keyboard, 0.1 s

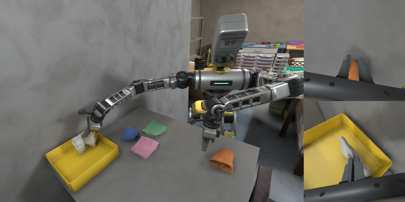R -423 520 660, -65 75 -8, -36 -21 91, 3. L 202 525 518, -15 99 -4, 31 8 95, 20. Base. Camera 637, -4 45 89, 100 8 0

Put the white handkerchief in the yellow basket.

R> d5 f3 s3 i1 q2
